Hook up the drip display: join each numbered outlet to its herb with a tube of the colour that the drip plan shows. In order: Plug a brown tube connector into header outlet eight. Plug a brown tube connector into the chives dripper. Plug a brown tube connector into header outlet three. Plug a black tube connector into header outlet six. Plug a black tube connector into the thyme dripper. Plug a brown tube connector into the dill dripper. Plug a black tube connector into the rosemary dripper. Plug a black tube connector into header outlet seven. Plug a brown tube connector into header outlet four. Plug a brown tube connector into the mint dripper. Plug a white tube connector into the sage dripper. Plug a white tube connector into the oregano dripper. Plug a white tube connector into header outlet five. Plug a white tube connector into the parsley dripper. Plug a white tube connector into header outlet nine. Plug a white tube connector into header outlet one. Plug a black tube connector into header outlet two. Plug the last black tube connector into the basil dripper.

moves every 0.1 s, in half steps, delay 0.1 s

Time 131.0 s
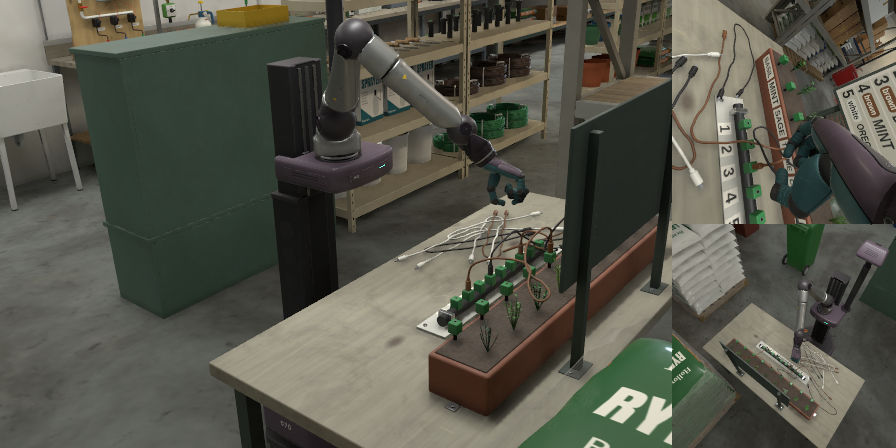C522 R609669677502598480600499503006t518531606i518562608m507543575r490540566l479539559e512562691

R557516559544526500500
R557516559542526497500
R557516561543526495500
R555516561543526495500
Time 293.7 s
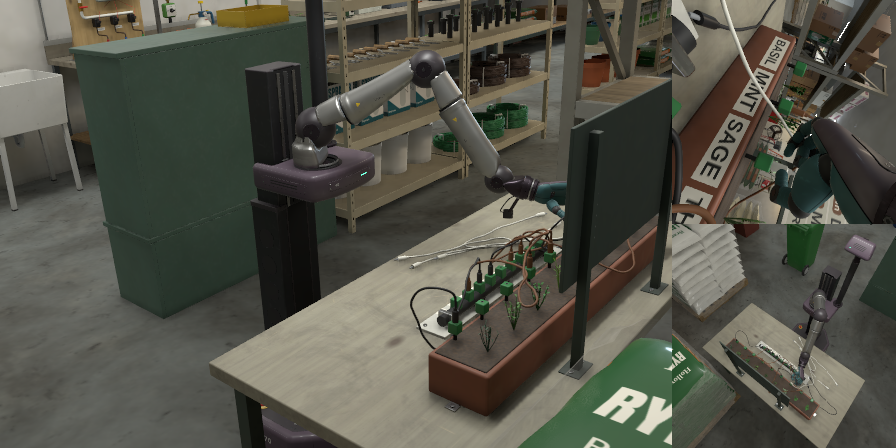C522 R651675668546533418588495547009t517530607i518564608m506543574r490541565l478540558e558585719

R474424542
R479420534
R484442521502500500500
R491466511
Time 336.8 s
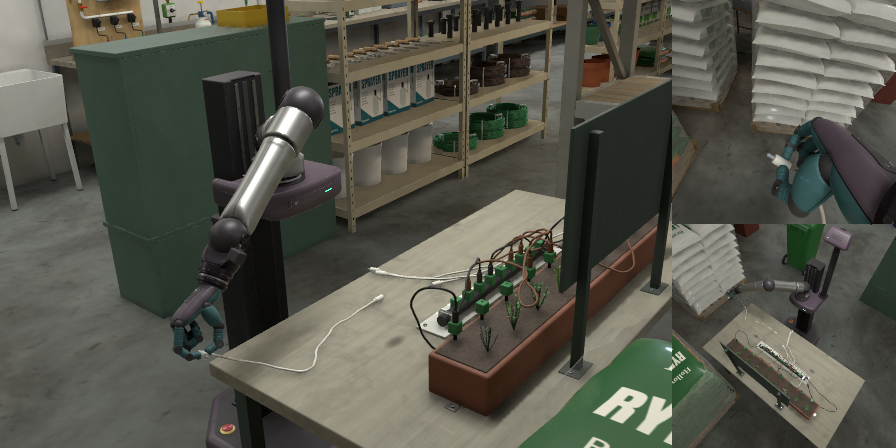C522 R434677529522591464415500447001t518535606i519557607m507545562r490543555l478542551e480587630

R553434539500448500500t501510495i501490494
R557446541500448500500t502512494i502489493
R561454543500448500500t502514493i503487492
R565466543500448498500t502515492i502486490
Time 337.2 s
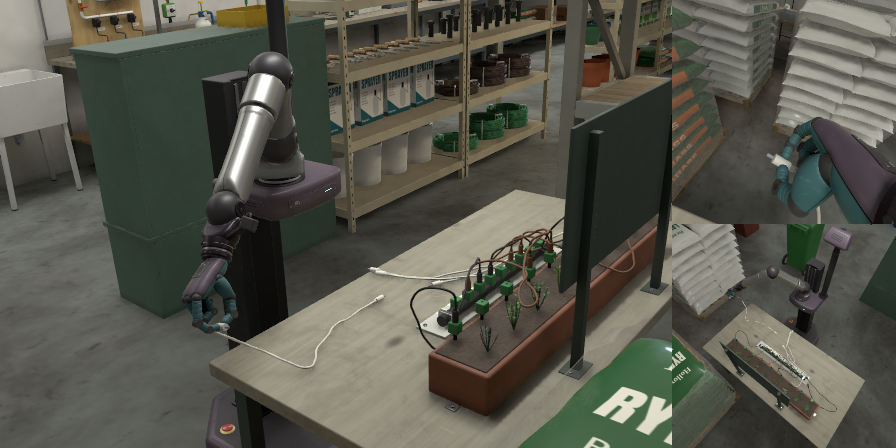C522 R444666536532591473436500423001t518535606i522557608m507545562r490543555l478542551e460566641

R566474546500448498500t502517490i500484488
R568480546500450498500i504484489
R568484548500450498500
R568486548500450498500
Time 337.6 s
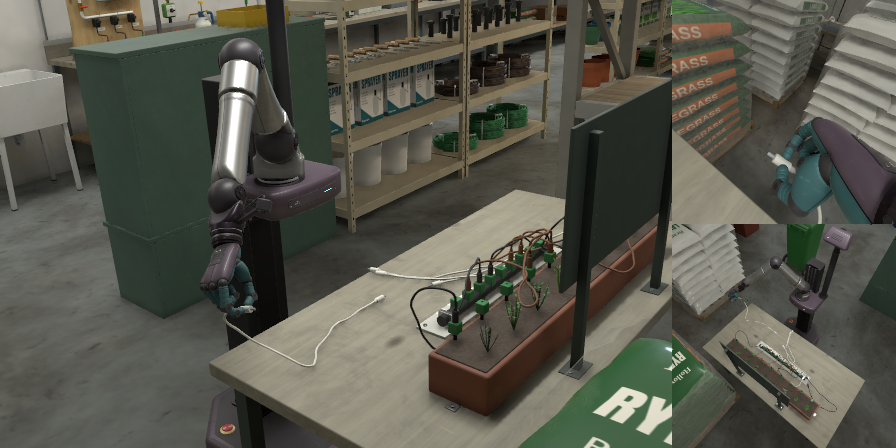C522 R454663542538591482457500410001t519536606i518557607m507545562r490543555l478542551e448562646

R568488548500448500500
R566486548500448502500
R566488548500450504500
R566490546501450508500
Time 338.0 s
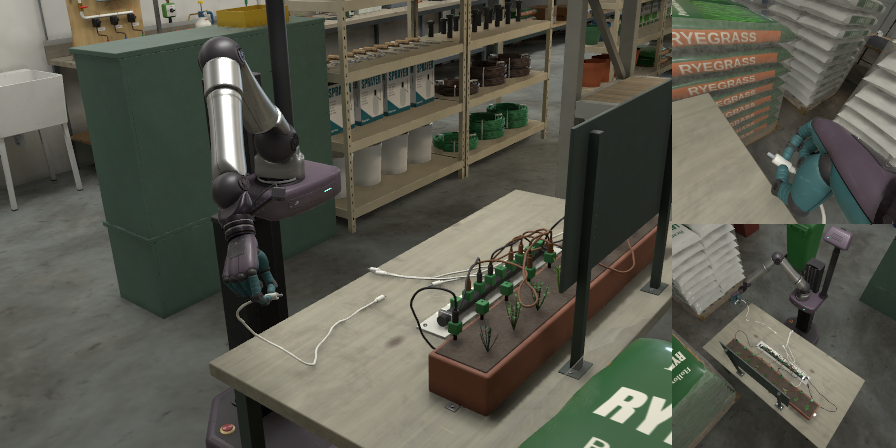C522 R466661550540591494485500401001t519535606i518557607m507545562r490543555l478542551e437561650

R566490546501452512500t501515492i503486491
R565490543499454518500t501511494i502489493
R563490543498456522500t500507497i501493496r499501500l501501499
R559490541496456524500
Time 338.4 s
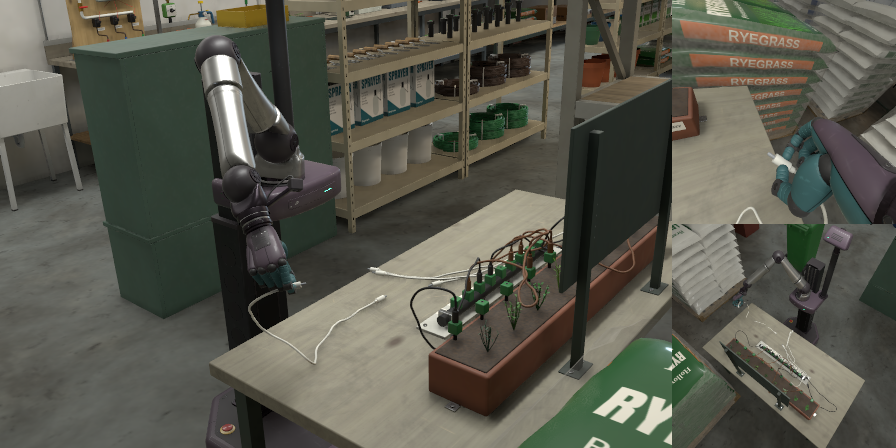C522 R476660557534594504512500401001t518535606i518557607m507545562r490543555l478542551e434560651

R557490541494458526500
R557488539492458525500
R557490541490458527500
R557490541490458527500
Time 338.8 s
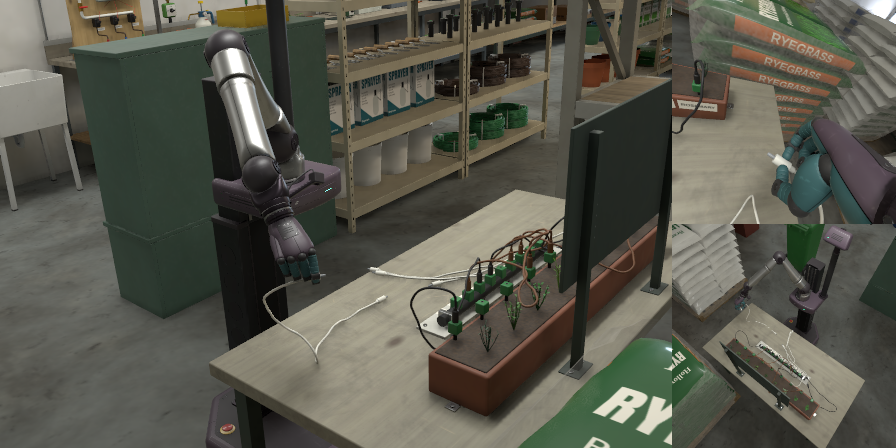C522 R485658563518598507535500406001t518535606i518557607m507545562r489544555l478542550e439557653

R557490541488460525500
R557490539486460525500
R555490539484460525500
R555490541482458523500
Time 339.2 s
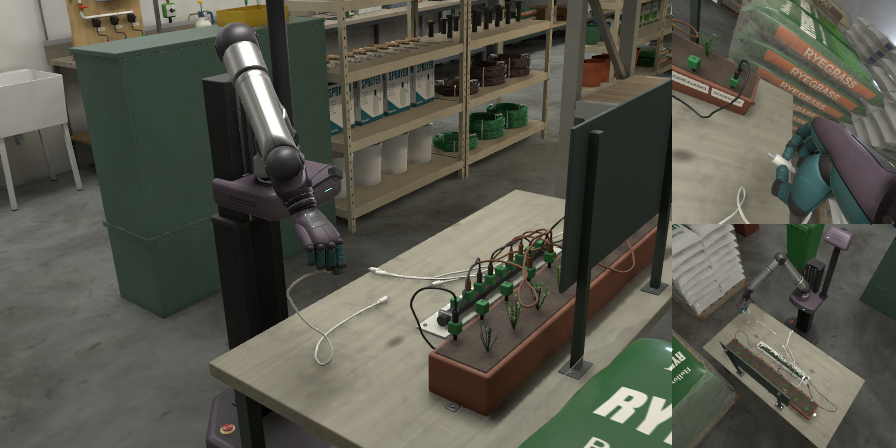C522 R494657569502600502555501417001t518535606i518557607m507545562r489544555l478542550e445554655

R557490541482458523500
R557490541480458520500
R557490539478460520500
R555490541478460518500
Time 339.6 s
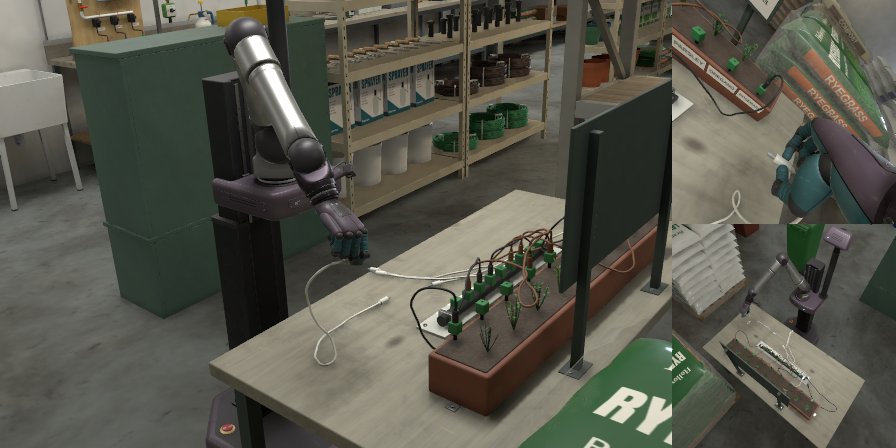C522 R503656575490599491573501432001t518535606i518557607m507545562r489544555l478542550e450552658

R555490541476460518500
R555490541477458516500
R557490541475458514500
R557492541475458512500
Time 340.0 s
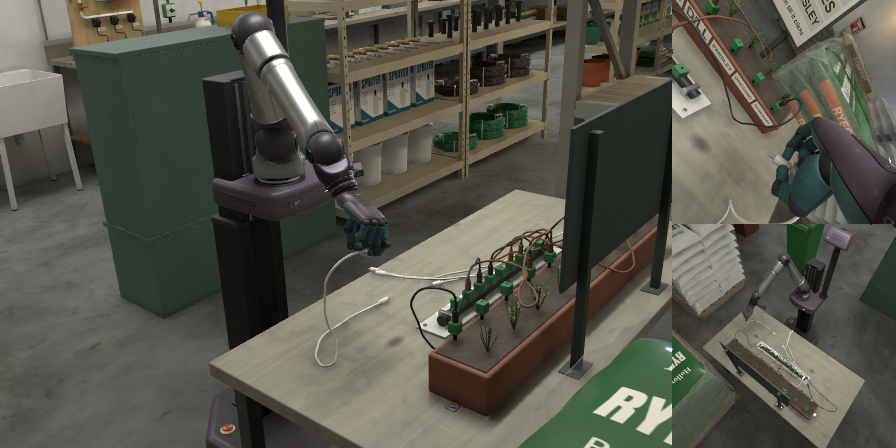C522 R512654580484596475587502450001t518535606i518557607m507545562r489544555l478542550e454550661

R555492541473460512500
R555492541473460510500
R555490543471460508500
R555490541471458506500
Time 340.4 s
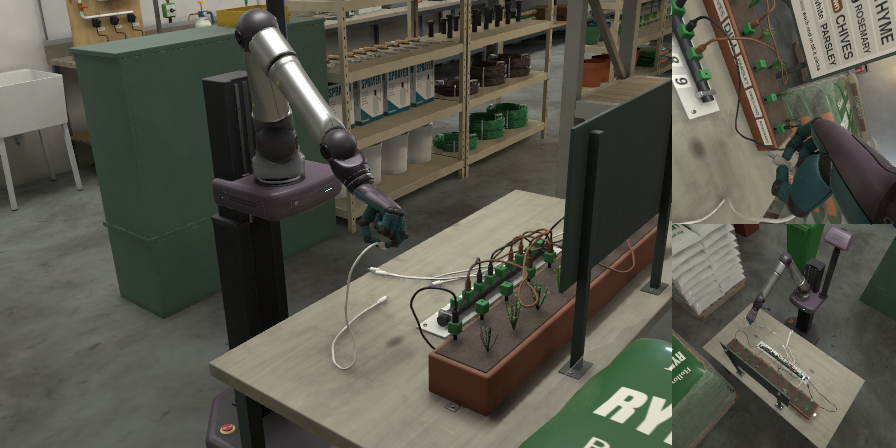C522 R522653587486589456596502474001t518535606i518557607m507545562r489544555l478542550e456548664

R555490541471458506500
R555492539472458504500
R557492535470460502500
R560494529470460500500
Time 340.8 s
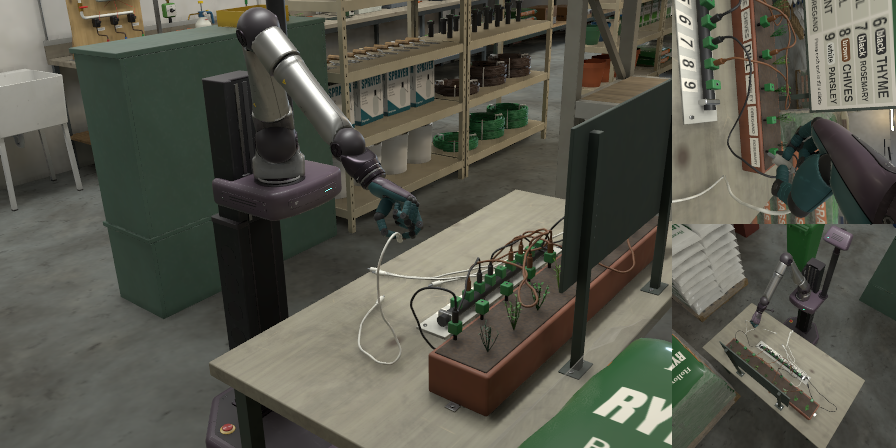C522 R531651591495581441600502494001t518535606i518557607m507545562r489544555l478542550e457548664

R562492523470460498500
R563494515472458498500
R564496505472458496500t500508496i502492495l500499501
R565496491470460494500t500507497
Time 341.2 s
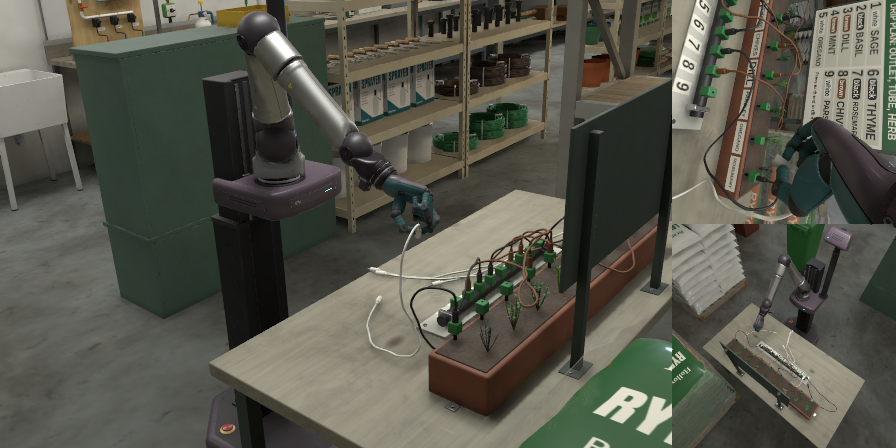C522 R542650594510570429599503516001t518535606i518557607m507545562r489544555l478542550e457549661

R564498479469462491500t500509495i502491494
R563498465467464489500t500511494i502489493
R562502453465466487500t500513493i502488492
R563502439463470483500t500514492i502486491
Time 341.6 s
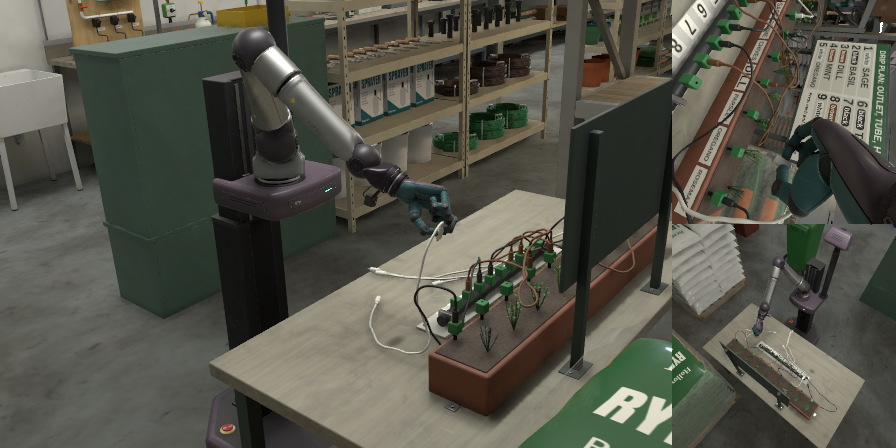C522 R555649589531554422592504539001t518536606i520557607m507545562r489544556l478542551e454560647

R564506429459476481500t501516491i502485489
R567516419459484481500i502484489e530592424
R567532419461490481500e548596430
R554552434469496483500e551594438
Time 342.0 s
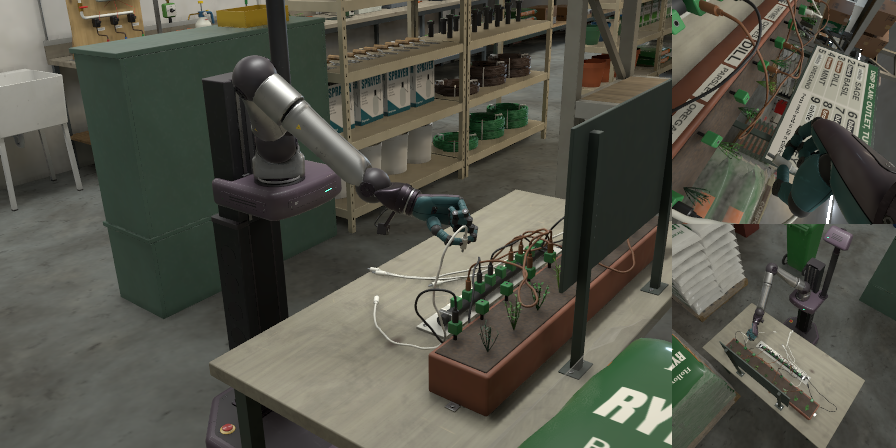C522 R565650578543535417588504547001t518536606i519557607m507545562r489544556l478542551e455570637

R536570455477498488500e546586450
R518574477e533572463
R507570491492500497500t502515492i503485490e524560472
R502556498t501510495i502489493l500501499
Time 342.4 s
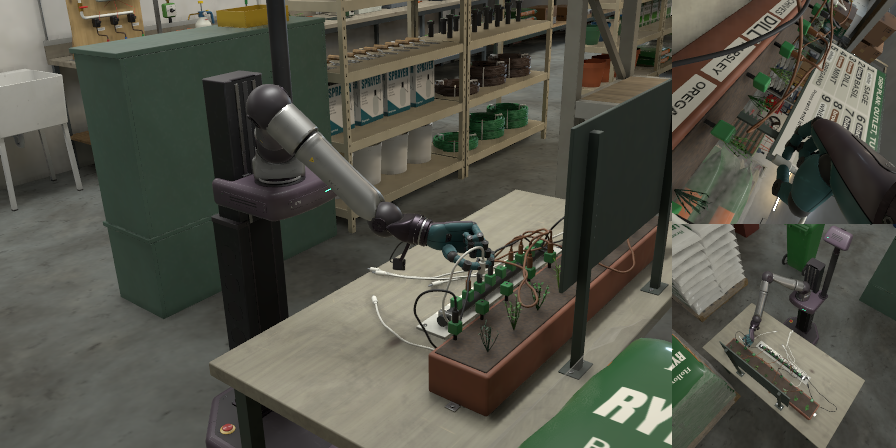C522 R571660570546522414588504548001t518536606i519557607m507545562r489544556l478542551e463584628

R500546500t500507497i501493496
R500536502
R498530502l501500500
R498518502i501492495
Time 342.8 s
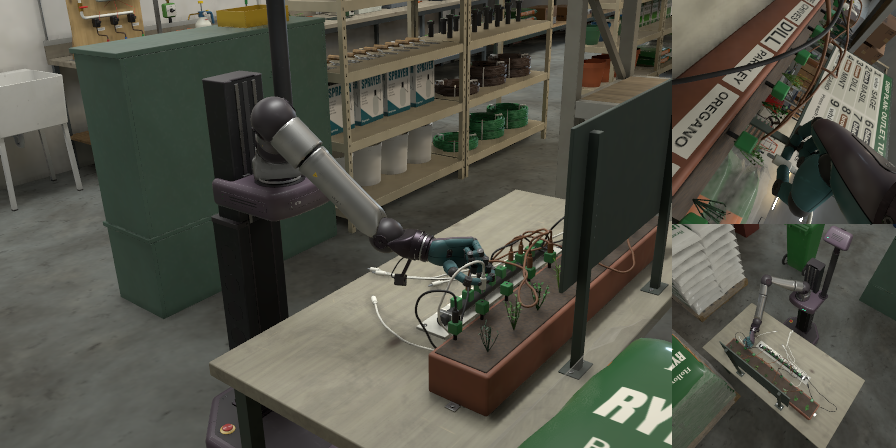C522 R571668569546521414588505548001t518536606i519558608m507545562r489544556l477543550e465591625

hold
R500502502
hold
hold
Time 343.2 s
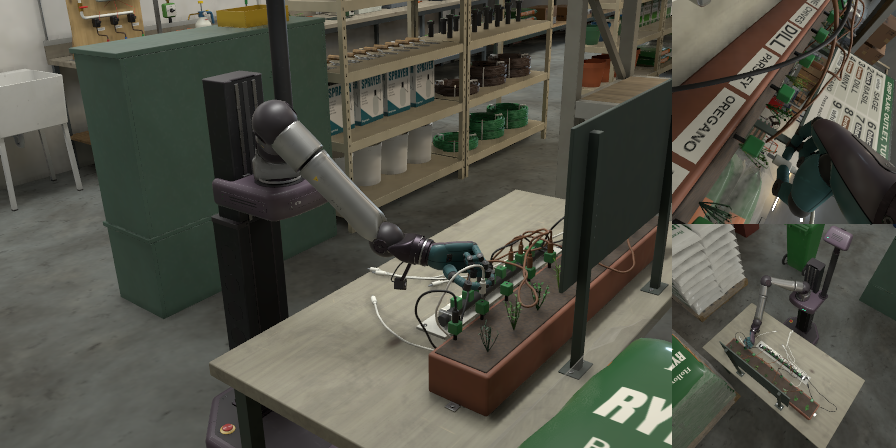C522 R571670570546521414588505548001t518536606i518557607m507545562r489544556l478542550e465592625

hold
hold
hold
hold
hold
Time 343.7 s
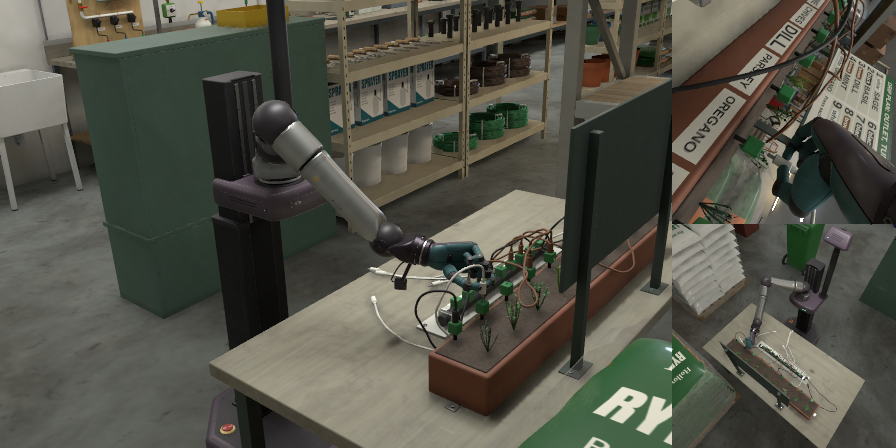C522 R571670570546521414588505548001t518536606i518557607m507545562r489544556l478542550e465593625

hold
hold
R498502500
R500508500500498498500
R500510500
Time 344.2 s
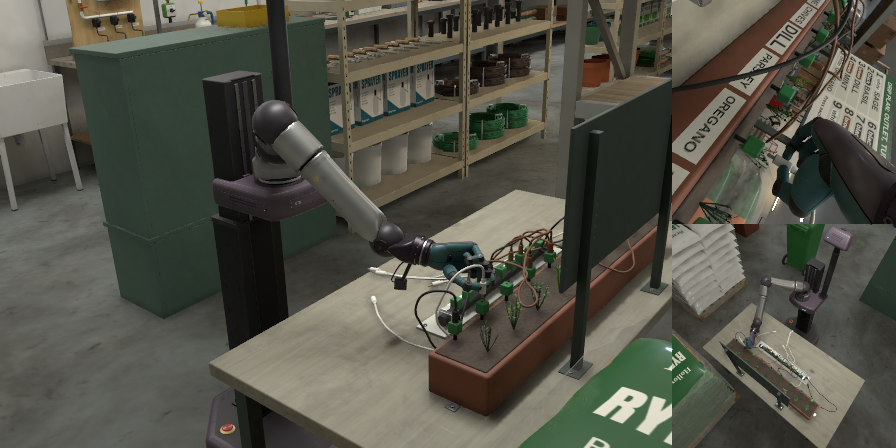C522 R571670569546521414588505548001t518536606i518557607m507545562r489544556l478542550e465593625

R500510500
R498508500
R498508502
R500510502
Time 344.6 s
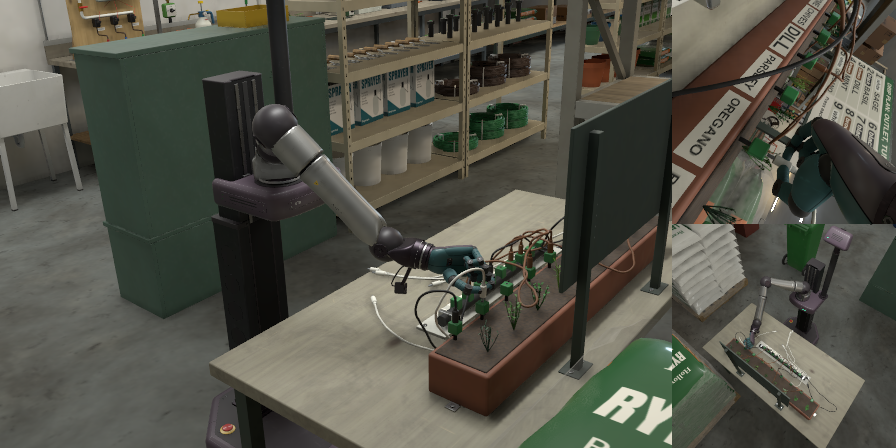C522 R571672569547521414587504549001t517536606i519557607m507545562r489544556l478542550e465595624

R500510502
hold
Rt501508496
Rt502510495i502490494
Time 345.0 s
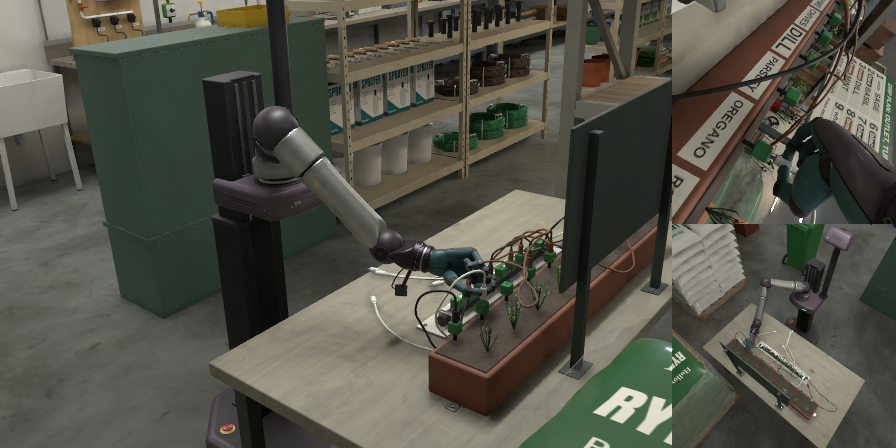C522 R571673569547520414587504549001t517536606i518557607m507545562r489544556l478542550e466596624

Rt502512494i502489493
Rt503513493i503487492
Rt503515491i503486491
R498506502t503517490i504484490
R496512500t503518490
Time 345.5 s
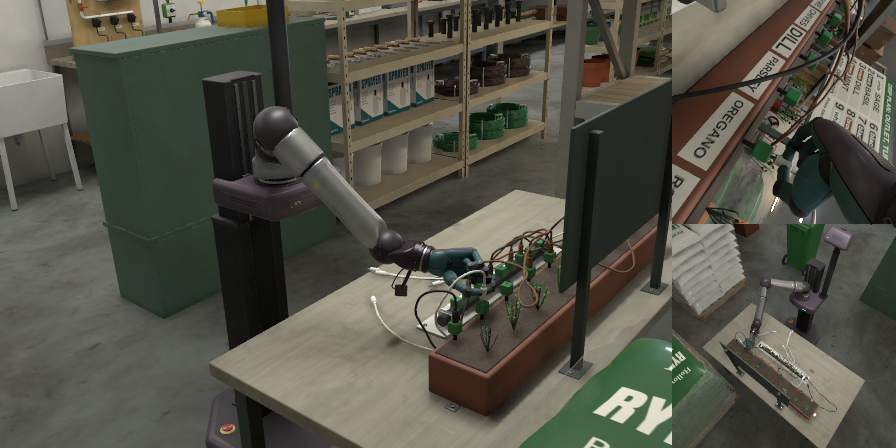C522 R571673569547521414587504549001t517536606i519557607m507545562r489544556l478542550e466596624

R496518500
R496522500500500500500i504483489
R496522502
hold
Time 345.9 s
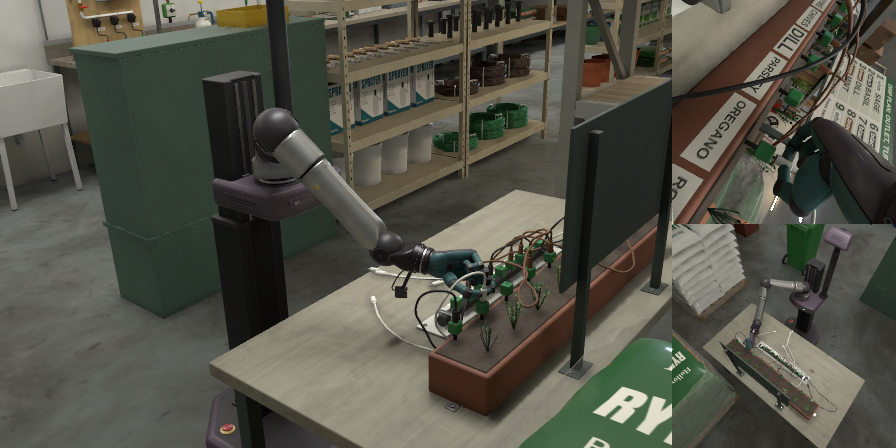C522 R571674569547520414587504549000t516536606i518557608m507545562r489544556l478542550e466597623

R494520501502500500500
R494518501
R494518503502500498500
hold
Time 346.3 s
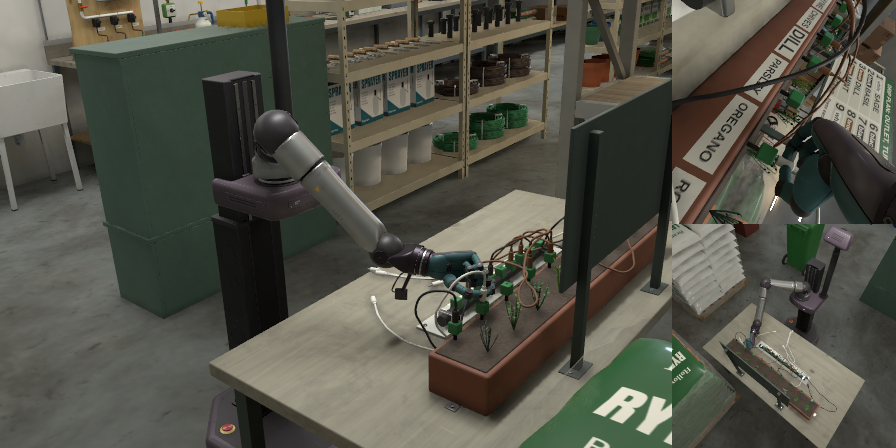C522 R571675569548520414587503549000t515537606i518558608m507545562r489544556l478542550e466598623

hold
R496512502
hold
hold
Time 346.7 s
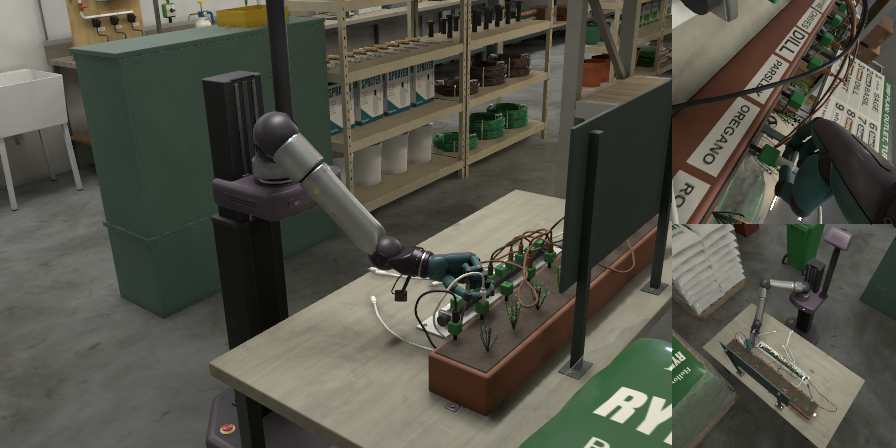C522 R571676569548520414587502549000t515537606i518558608m507545562r489544556l478542550e466599623

R496504504
R496500504t504513493i503486491
Rt502504498i501495498
R496500502t500499500i500501500
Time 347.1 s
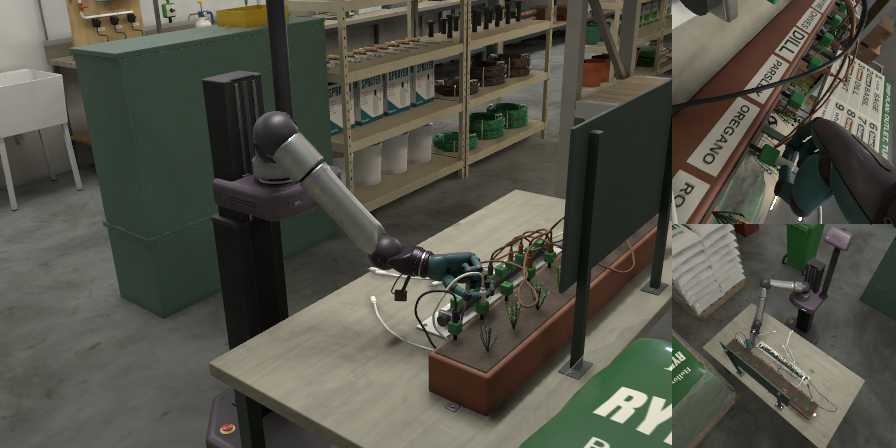C522 R571676569548520414587502549000t516536606i518558608m507545562r489544556l478542550e466598623

R496500502t499496501i499503500
Rt499495501i499505499
hold
Rt500498499i499503500m500500501
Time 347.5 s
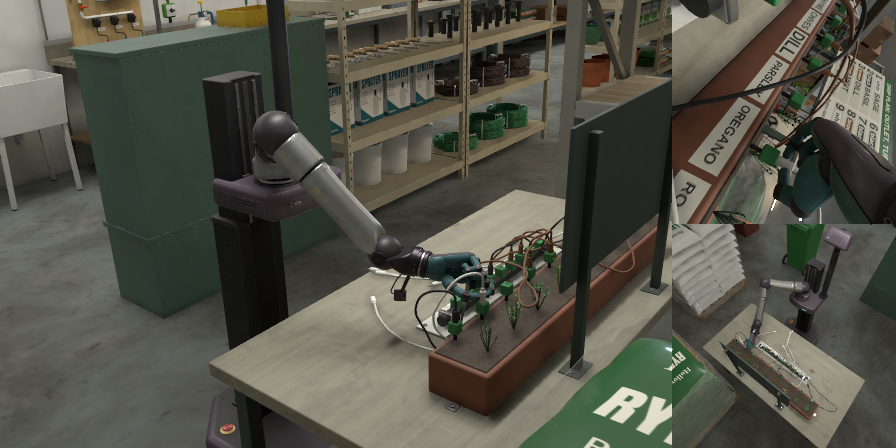C522 R571676569548520414587502549006t515532607i518562608m507545562r489544556l478542550e466598623

Rt502499499i500502500m500499505r500499502l501498503
R498498504i500501500m500499506r500498504l501498506
R493498511m500500506r501497507l500498504e492498499
R488496521m500500506r500499503l501498504e488492501
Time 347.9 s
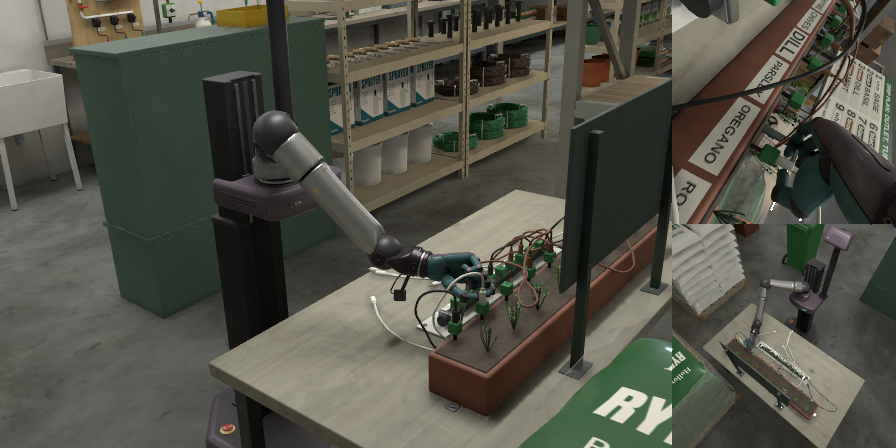C522 R571676570548520414587502549008t517531606i518564608m507544568r489542559l478540554e465598623

R479492534m500499505r501498504l501499504e484486503
R474486544m500499504r500499503
R472466552t501499501r500499503
R472442552r500500502l500500501
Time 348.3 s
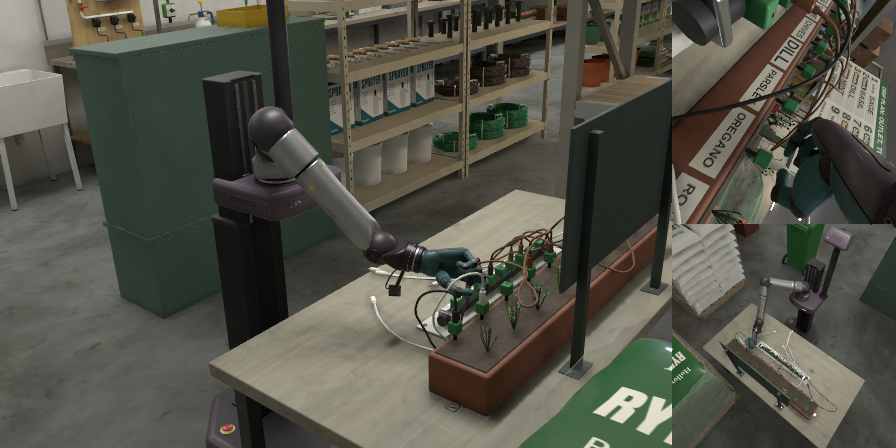C522 R567675575548520414587502549008t517531606i518564608m507543573r490540564l479539558e463596623

R476424546r500500502l500500501
R479420536
R486442523
R493466511
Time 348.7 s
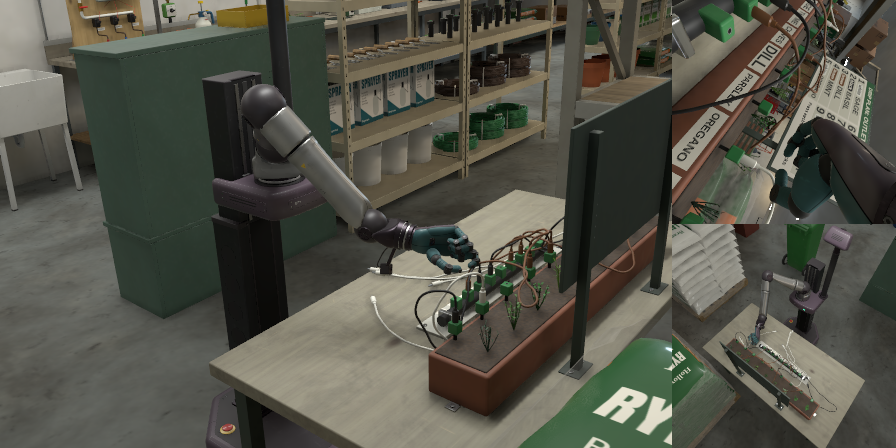C522 R564664582548520414587502549009t518530607i518564608m507543574r490540566l479539559e460584628

Re494494503
hold
R498498502
hold
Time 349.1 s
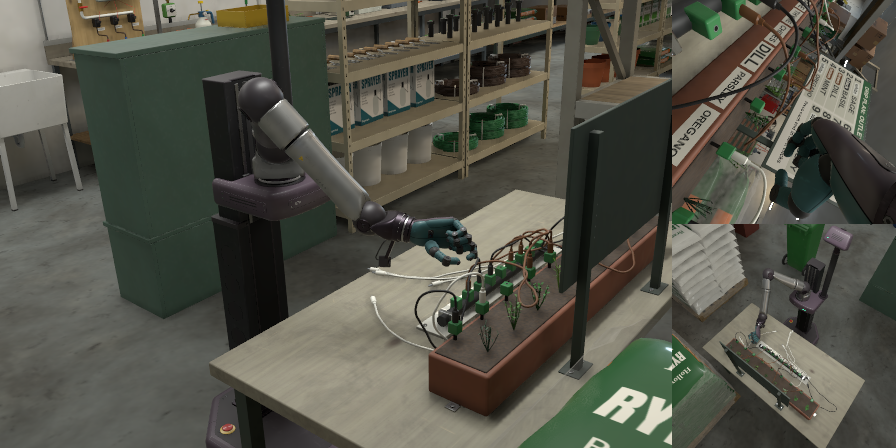C522 R563661583548520414587502549009t518530607i518564608m507543574r490540566l479539560e458581630

R487500511t500502499i500498499
R468500527t500505498i500496498m500500498r500501498l500500498
R446500546504502502500t500502499i500499500m499500500r500501500l501500500
R429502562511504507500t500503499i500498499m500500499r500501499l500500499e462458527
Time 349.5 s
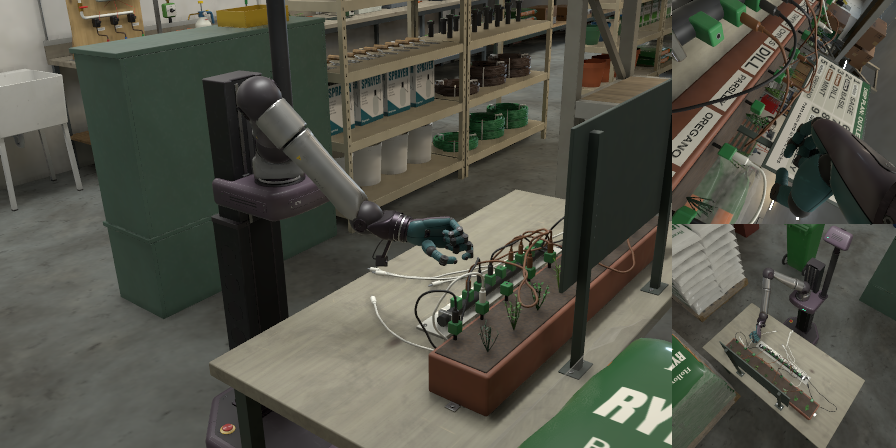C522 R561661585548520414587502549005t518533606i518562607m507543573r490540565l479539559e457580630

R426506564521506512500t500503499i500497499m500500497r500500497l501500497e463450535
R435510555531508517500t500498501i500500501m500500501r500500501l500500501
R448512542539510519500
R459516535542512522500m500500502r500500502l500500502
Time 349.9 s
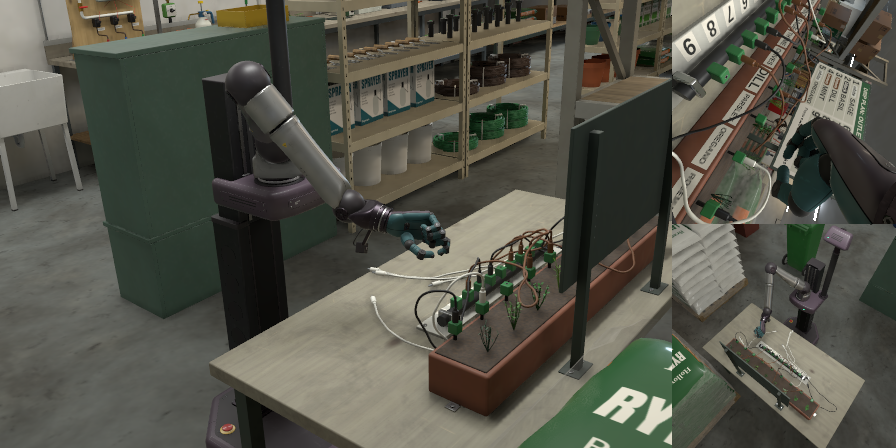C522 R550663594543534416589502546003t518534605i518561607m506543572r490540565l479539558e452573636

R463516533542512522500i500501500m500500501r500500501
R465518531543512520500
R463518531545512520500
R463520529545514520500
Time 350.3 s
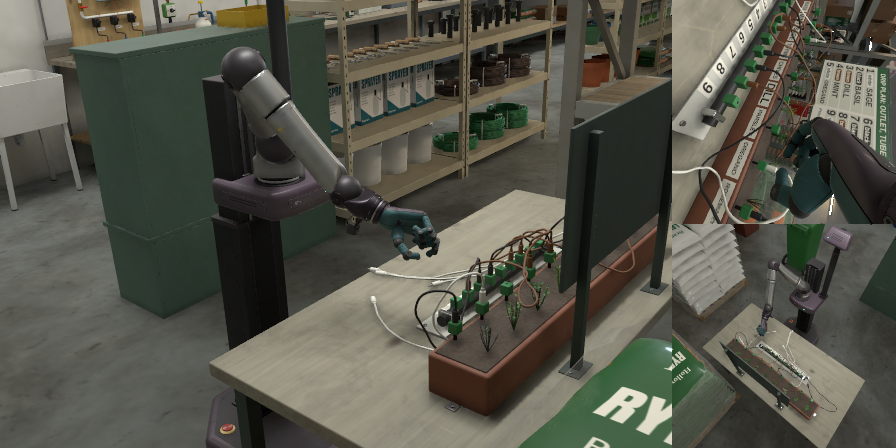C522 R543667600533557425591502541006t518531606i518562608m506543574r490540566l479539559e449566641

R463518529545512518500
R465518529545512518500
R464518527545512516500
R464518527545512516500
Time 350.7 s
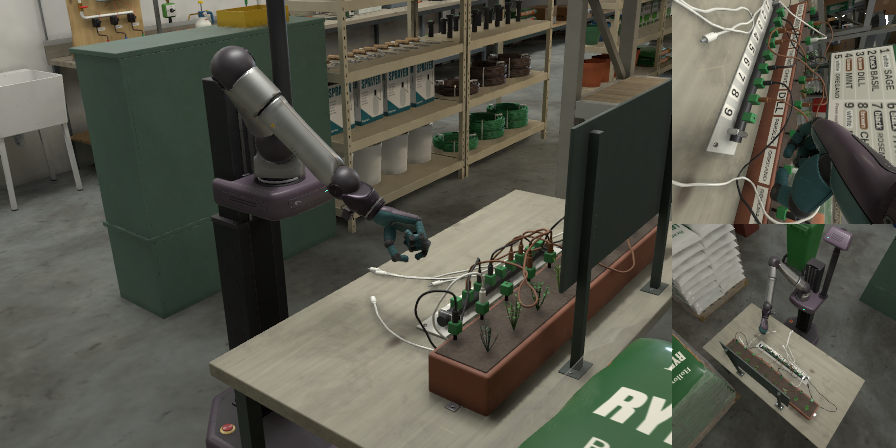C522 R537671605521577440594502535006t518531606i518562608m506543574r490540566l479539559e443565643

R463520529545512514500
R463520529545512514500
R465520529547512514500
R465520531547512514500
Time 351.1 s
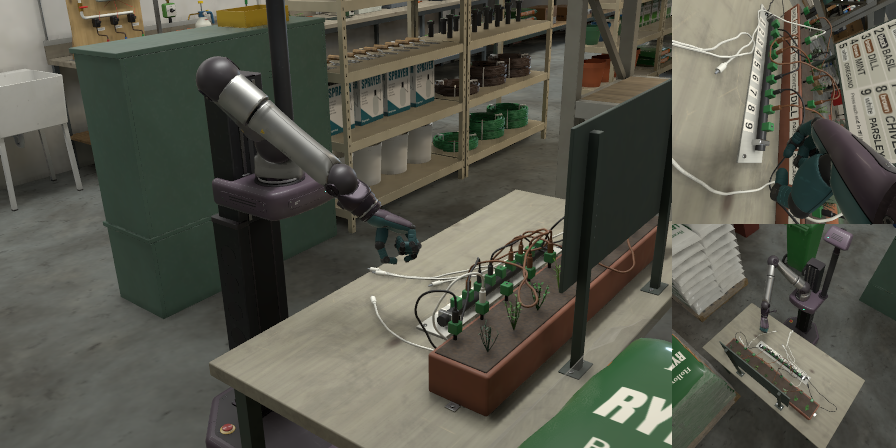C522 R531675610511591460596501528006t518531606i518562608m506543574r490540566l479539559e435570641

R465520531547512512500
R463520531547512510500
R465522529547512510500
R466524527547512510500e481536484
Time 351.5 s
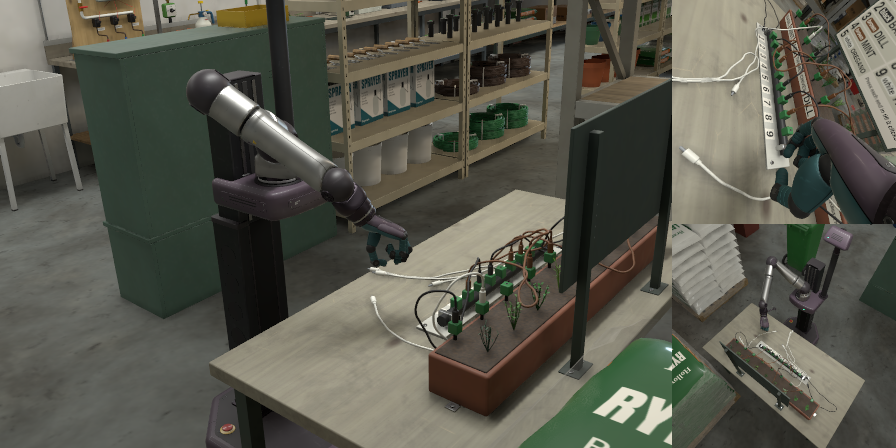C522 R525679616503599485598501522006t518531606i518562608m506543574r490540566l479539559e429576638

R468526527545512510500e485538483
R470530526546512508500e486544479
R472534524548512508500
R474540522548512506500
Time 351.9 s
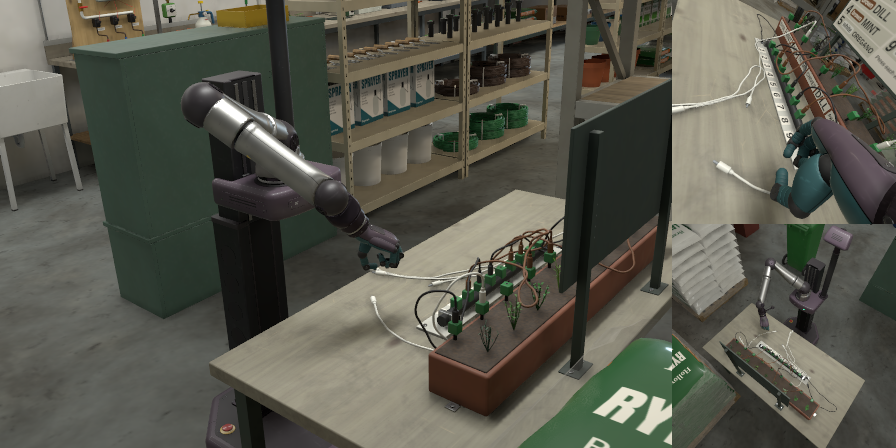C522 R520683621498599512599500515006t518531606i518562608m506543574r490540566l479539559e426583635

R476550520546512506500
R474562522542510503500
R476570522534508503500
R476572520
